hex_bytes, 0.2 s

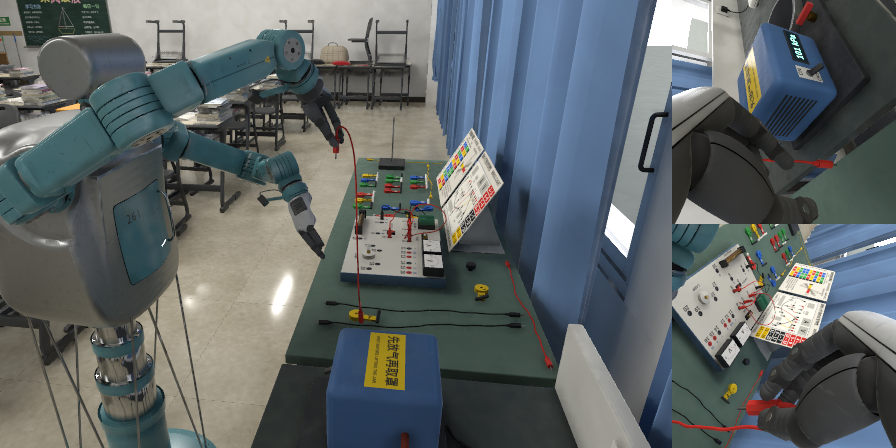R -4 232 1001, 44 89 -10, 22 0 98, 5, tips 15 36 124, 24 55 125, 6 57 126. L -41 520 1076, 45 89 8, -17 0 98, 17, tips 15 -24 125, 15 -70 126, 6 -44 74. Base. Camera 759, 0 39 92, 100 0 0

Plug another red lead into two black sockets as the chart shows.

7B77F8769800800800FFF8008008008008008008008008008028028037FA7FD7E9D12800800800800800800800800800800800800
